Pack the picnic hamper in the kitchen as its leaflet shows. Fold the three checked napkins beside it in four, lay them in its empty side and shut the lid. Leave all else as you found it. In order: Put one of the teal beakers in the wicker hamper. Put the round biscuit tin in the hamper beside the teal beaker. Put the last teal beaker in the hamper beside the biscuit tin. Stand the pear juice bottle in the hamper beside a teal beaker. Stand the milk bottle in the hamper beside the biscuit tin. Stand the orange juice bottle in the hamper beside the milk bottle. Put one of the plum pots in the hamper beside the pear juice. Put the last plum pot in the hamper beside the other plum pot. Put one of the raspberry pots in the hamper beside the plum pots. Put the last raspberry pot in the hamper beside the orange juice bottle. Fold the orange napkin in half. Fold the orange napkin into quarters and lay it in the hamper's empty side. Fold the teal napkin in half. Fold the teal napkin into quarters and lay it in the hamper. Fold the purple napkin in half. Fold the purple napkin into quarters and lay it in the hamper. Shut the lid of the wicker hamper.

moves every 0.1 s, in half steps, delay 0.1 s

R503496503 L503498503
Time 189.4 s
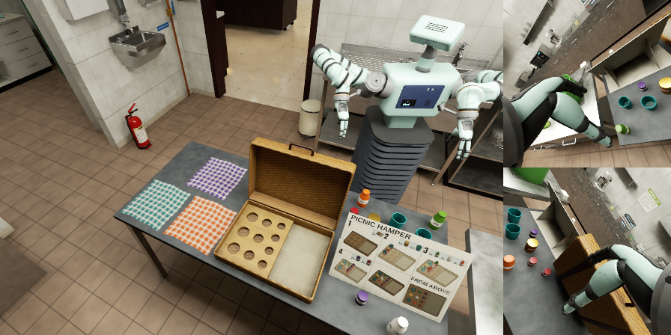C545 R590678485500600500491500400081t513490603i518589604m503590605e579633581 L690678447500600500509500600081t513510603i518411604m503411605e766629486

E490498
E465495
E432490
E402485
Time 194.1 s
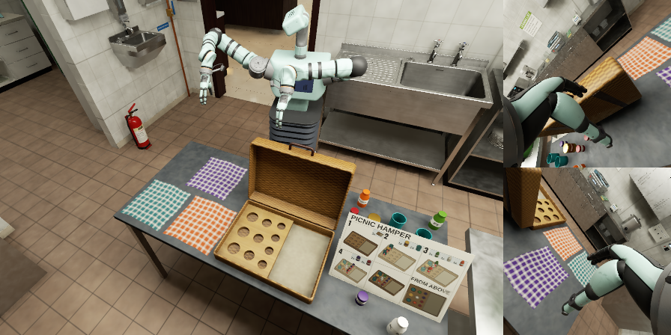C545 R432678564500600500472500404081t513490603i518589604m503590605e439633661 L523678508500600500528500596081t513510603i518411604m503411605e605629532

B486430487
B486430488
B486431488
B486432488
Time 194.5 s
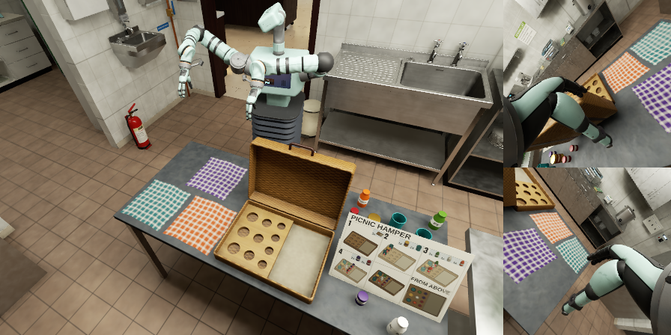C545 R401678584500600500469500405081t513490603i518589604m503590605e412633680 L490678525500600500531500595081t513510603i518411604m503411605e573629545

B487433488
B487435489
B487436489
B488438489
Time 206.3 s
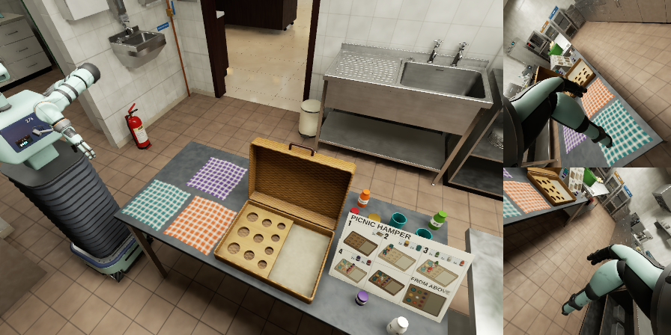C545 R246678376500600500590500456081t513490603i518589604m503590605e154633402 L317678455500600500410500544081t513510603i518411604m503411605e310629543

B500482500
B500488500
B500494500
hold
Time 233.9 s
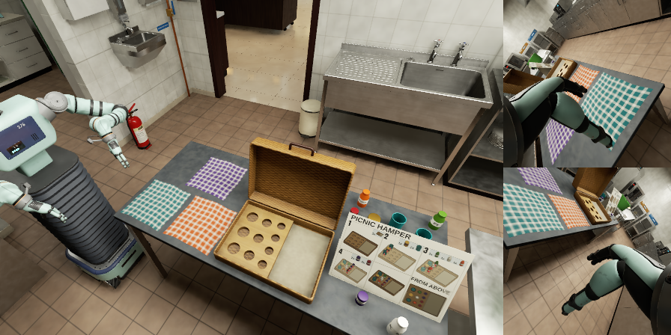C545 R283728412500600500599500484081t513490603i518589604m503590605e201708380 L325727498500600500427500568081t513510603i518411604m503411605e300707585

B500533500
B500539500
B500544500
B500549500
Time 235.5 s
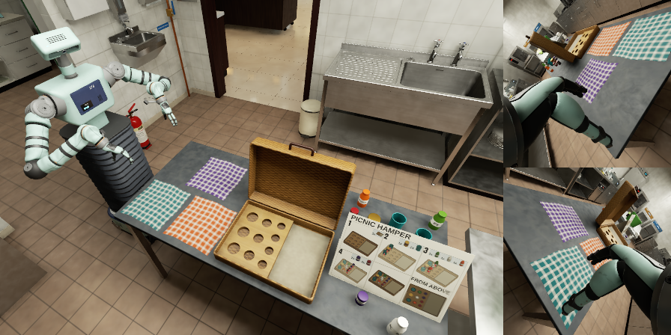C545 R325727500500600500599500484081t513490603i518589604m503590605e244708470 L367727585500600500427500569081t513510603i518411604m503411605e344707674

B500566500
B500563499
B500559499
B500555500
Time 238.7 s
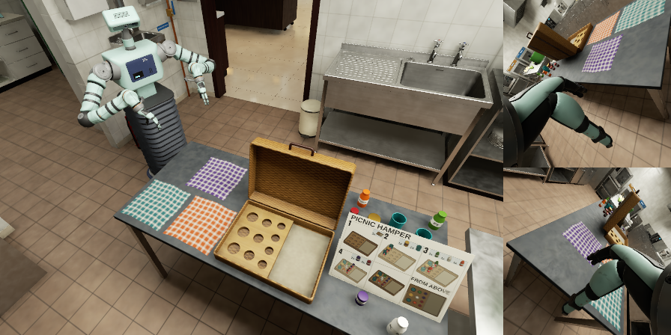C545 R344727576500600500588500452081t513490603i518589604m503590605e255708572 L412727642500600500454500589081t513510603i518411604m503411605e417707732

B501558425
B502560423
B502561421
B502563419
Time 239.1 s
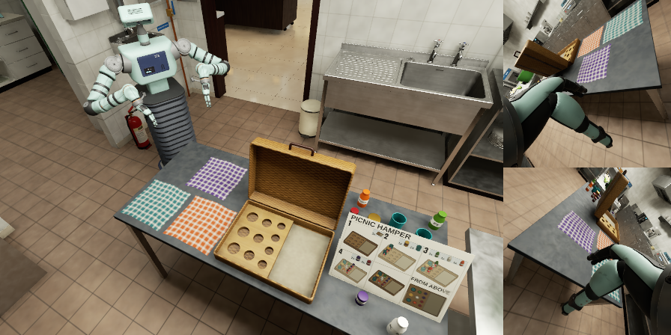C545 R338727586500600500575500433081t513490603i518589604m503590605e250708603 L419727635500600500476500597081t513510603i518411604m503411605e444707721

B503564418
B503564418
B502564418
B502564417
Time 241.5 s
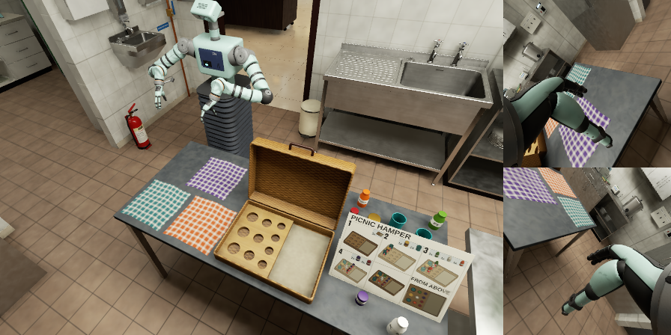C545 R342727637500600500480500402081t513490603i518589604m503590605e313708722 L426727592500600500572500569081t513510603i518411604m503411605e512707613

B501510500
B501514500
B501518500
B501522500
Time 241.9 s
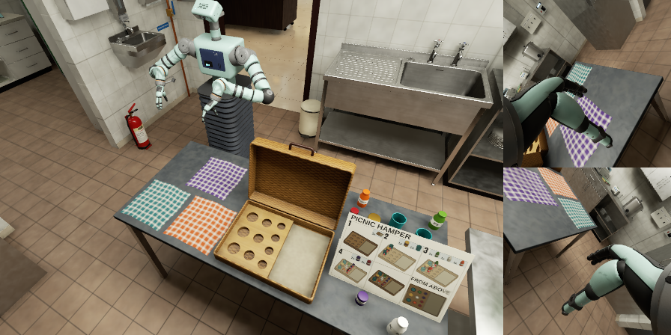C545 R346727635500600500480500402081t513490603i518589604m503590605e316708719 L429727590500600500572500570081t513510603i518411604m503411605e516707611

B501526500
B502529500
B502532500
B502536500
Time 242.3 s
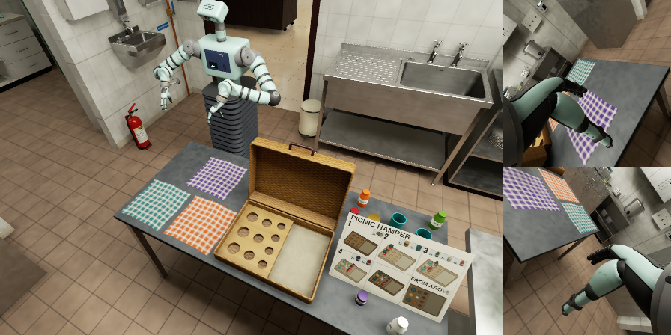C545 R355727629500600500480500402081t513490603i518589604m503590605e326708714 L438727584500600500572500570081t513510603i518411604m503411605e526707605

B503539500
B503542499
B502545499
B503549500
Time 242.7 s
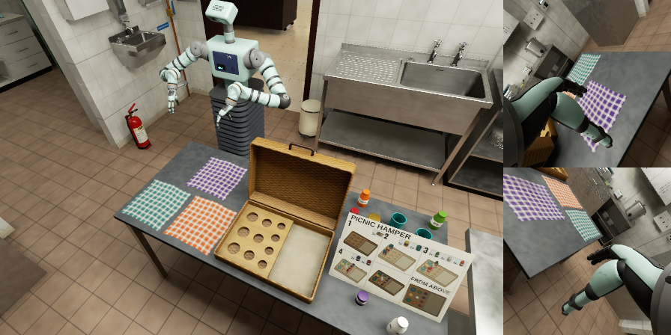C545 R370727620500600500480500402081t513490603i518589604m503590605e340708705 L453727575500600500572500569081t513510603i518411604m503411605e540707596

B503551500
B503554500
B503557500
B504559499
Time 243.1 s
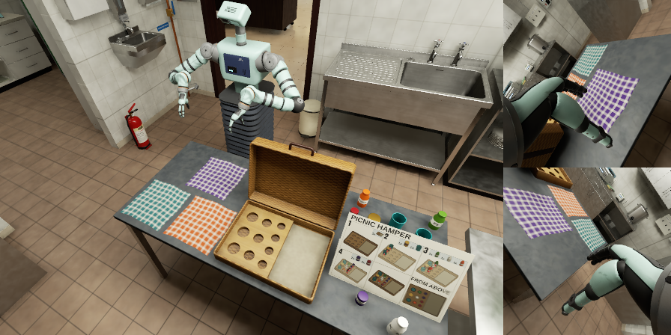C545 R389727608500600500480500402081t513490603i518589604m503590605e360708693 L472727563500600500572500569081t513510603i518411604m503411605e560707584

B504561499
B503563500
B503564500
B504567500
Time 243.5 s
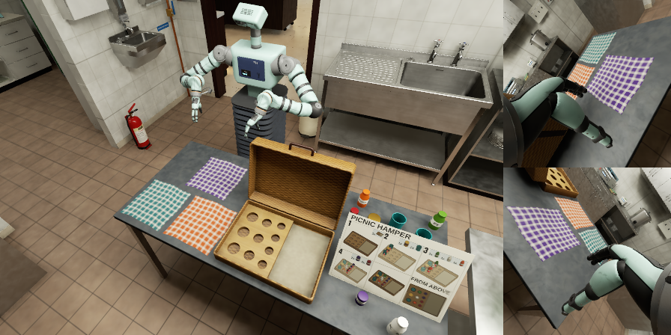C545 R412727594500600500480500402081t513490603i518589604m503590605e383708678 L495727548500600500572500569081t513510603i518411604m503411605e583707569

B505569499
B505570499
B504571500
B504572500
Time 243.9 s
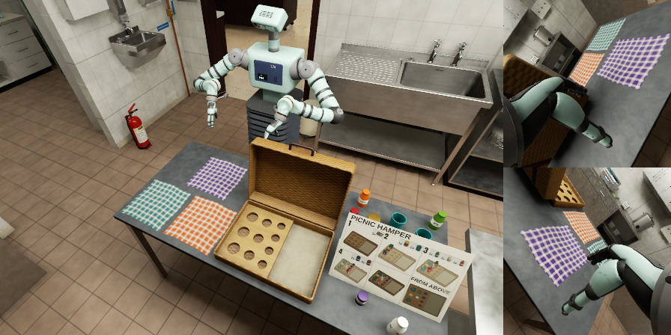C545 R438727578500600500479500402081t513490603i518589604m503590605e409708662 L521727532500600500572500569081t513510603i518411604m503411605e608707553

B504573499
B504574499
B505574500
B505574500
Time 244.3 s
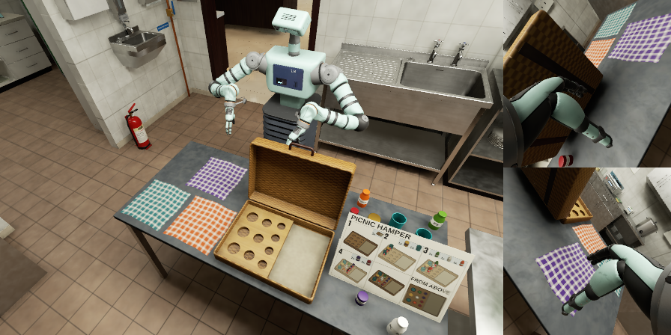C545 R465727561500600500479500402081t513490603i518589604m503590605e436708645 L548727515500600500572500569081t513510603i518411604m503411605e636707535

B504574499
B504574499
B504574500
B504573500
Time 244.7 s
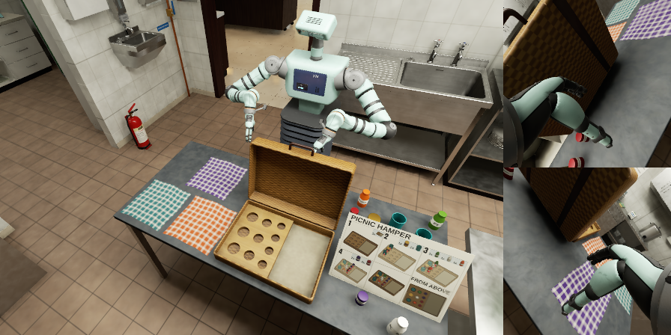C545 R493727543500600500479500402081t513490603i518589604m503590605e465708627 L576727496500600500572500569081t513510603i518411604m503411605e664707517

B505572499
B505572499
B504571500
B504569500
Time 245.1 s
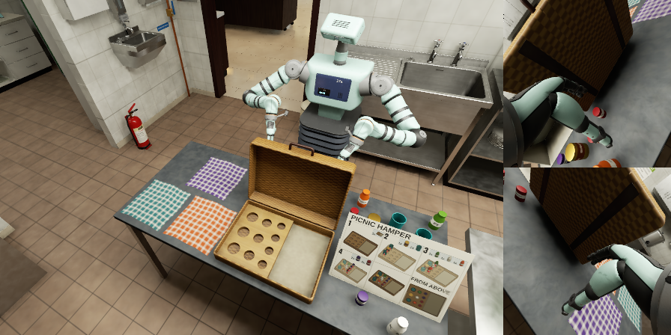C545 R518727528500600500479500402081t513490603i518589604m503590605e492708610 L600727481500600500573500569081t513510603i518411604m503411605e691707500

B504568500
B504566500
B504564499
B504563499
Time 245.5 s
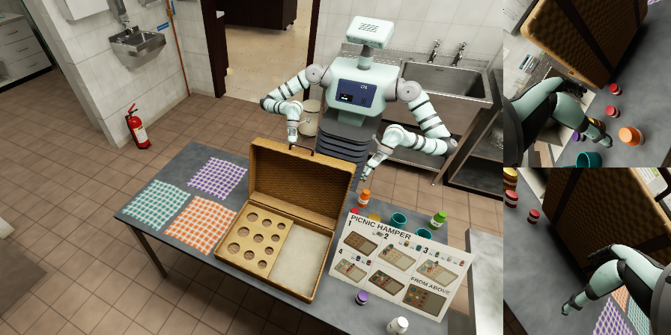C545 R547727509500600500479500402081t513490603i518589604m503590605e518708594 L630727463500600500573500569081t513510603i518411604m503411605e717707483

B503560500
B503558500
B503555499
B503552499
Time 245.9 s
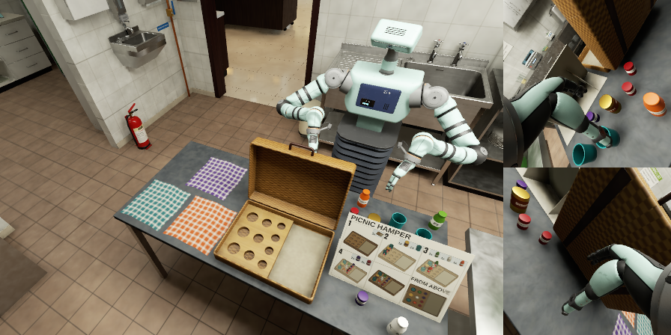C545 R570727494500600500479500402081t513490603i518589604m503590605e541708579 L652727448500600500573500569081t513510603i518411604m503411605e740707469

B503550500
B503548500
B503545500
B503541500
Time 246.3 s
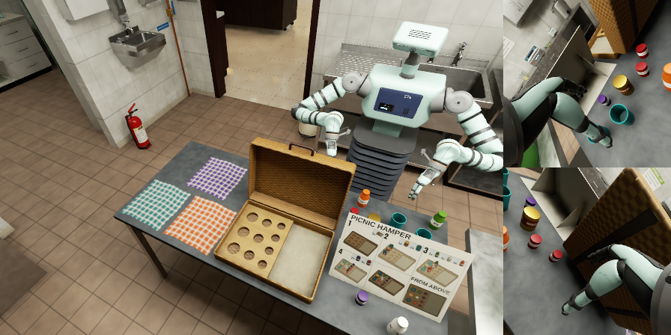C545 R589727482500600500479500402081t513490603i518589604m503590605e560708567 L671727436500600500573500569081t513510603i518411604m503411605e758707456

B502537500
B502535499
B502532499
B502528500
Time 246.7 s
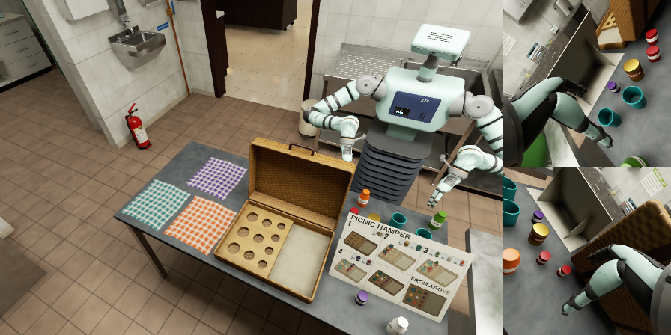C545 R602727474500600500479500402081t513490603i518589604m503590605e574708558 L684727427500600500573500569081t513510603i518411604m503411605e773707447

B501524500
B501520500
B501517500
B501513500
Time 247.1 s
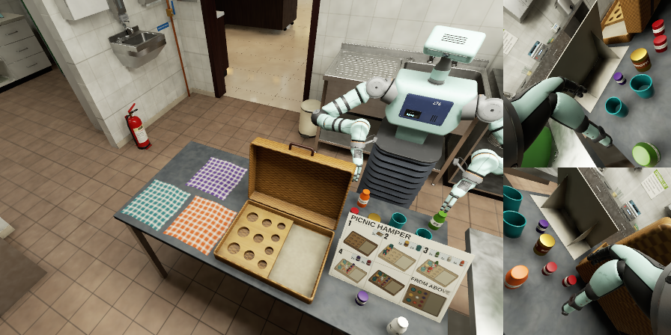C545 R613727467500600500478500402081t513490603i518589604m503590605e584708552 L695727420500600500573500569081t513510603i518411604m503411605e782707441

B501509500
B500506500
hold
hold
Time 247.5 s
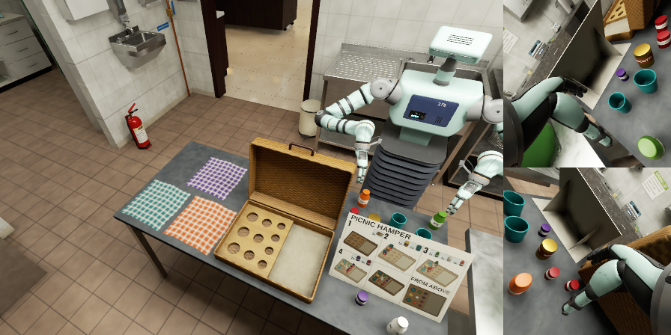C545 R616727465500600500478500402081t513490603i518589604m503590605e588708550 L699727418500600500573500568081t513510603i518411604m503411605e786707438

hold
hold
hold
hold
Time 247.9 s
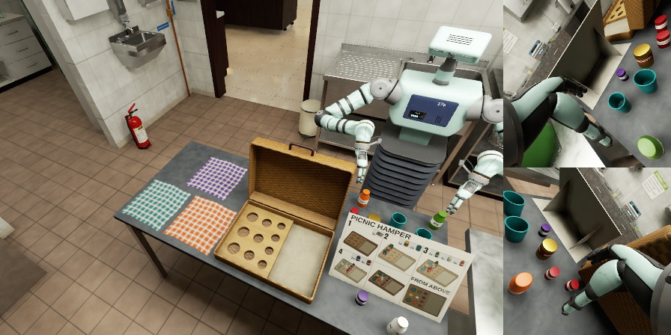C545 R616727465500600500478500402081t513490603i518589604m503590605e588708550 L699727418500600500573500569081t513510603i518411604m503411605e786707438

hold
hold
hold
R506508489 L493508498
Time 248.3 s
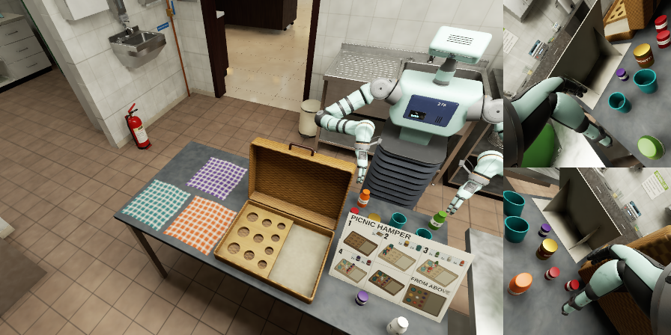C545 R616727465500600500478500402081t513490603i518589604m503590605e588708550 L699727418500600500573500568081t513510603i518411604m503411605e786707438

R516518473500498500500 L483522493500498500500
R524528458 L475534490
R529536448 L471544485500498500500
R529538445498498501500 L470546487
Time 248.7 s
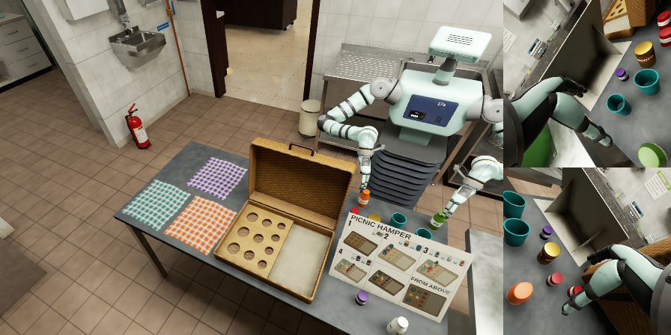C545 R619732459500600500479500402081t513490603i518589604m503590605e590711544 L695732417500600500572500569081t513510603i518411604m503411605e783711439

R531538444498496501500 L468546488498498501500
R532538446 L467546486498496501500
R532538446497498500500 L467546486
R531540444497496500500 L468548488498498501500
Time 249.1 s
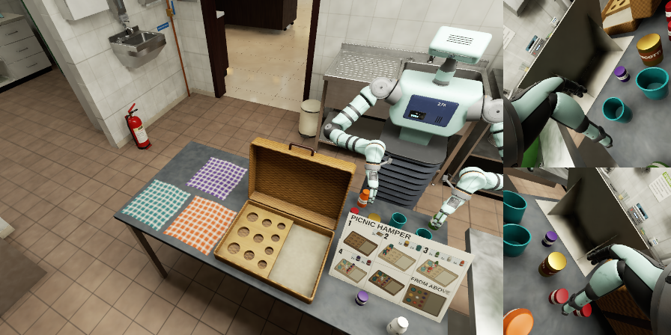C545 R626742445500600501481501402081t513490603i518589604m503590605e598716533 L687745412500600501571499571081t513510603i518411604m503410605e776717441

R531540444 L472548490498498501500
R526544451 L479552491498498501500
R521550460498498501500 L488554495
R514558477 L494556500
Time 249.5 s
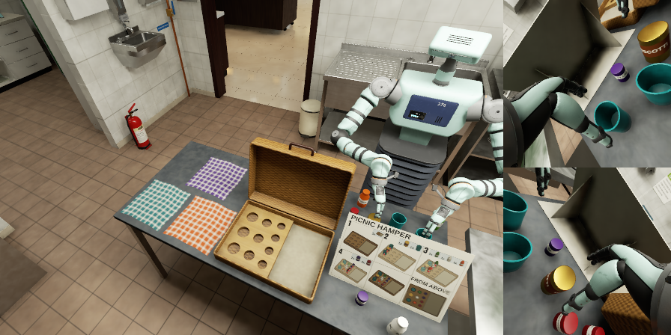C545 R632751434500600500483500402081t513490603i518589604m503590605e606720524 L681755410500600500570500572081t513510603i518411604m503410605e770721443

R506564492 L498556501
R503562500499500498500 L500550503
R501552502 L500540503
R500538503 L500528503
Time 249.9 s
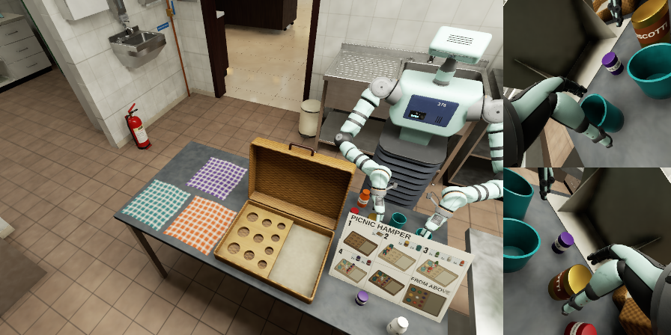C545 R634767430500600501483501401081t513490603i518589604m503590605e611723523 L681769409500600500570500572081t513510603i518411604m503410605e768725447

R500522503 L501518502
R500508503
hold
hold
